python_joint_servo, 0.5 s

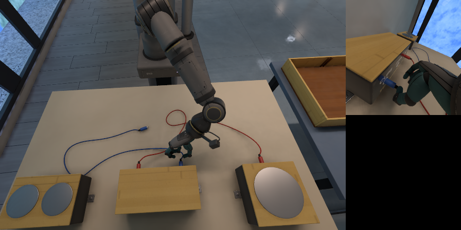R joints -2 55 29 78 105 -71 -21, 605 72 58, 43 -1 -90, -1 -100 0, 14, tips 14 21 90, 14 58 91, 6 37 58. Torso joints 527. Base. Camera 752 54 610, -51 1 -86, 5 100 -2
arm.servo_j([-0.037, 0.953, 0.510, 1.355, 1.830, -1.239, -0.365])
arm.gripper.move(0.014)
arm.move_thumb(0.014, 0.021, 0.090)
arm.move_index(0.014, 0.058, 0.091)
arm.move_middle(0.006, 0.037, 0.058)
torso.move(0.527)
base.move(0.000, 0.000, 0.000)

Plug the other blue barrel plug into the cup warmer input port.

arm.servo_j([0.297, 0.521, 0.486, 2.032, 1.401, -0.587, -0.427])
arm.gripper.move(0.012)
arm.move_thumb(0.014, 0.022, 0.091)
arm.move_index(0.014, 0.057, 0.092)
arm.move_middle(0.006, 0.037, 0.062)
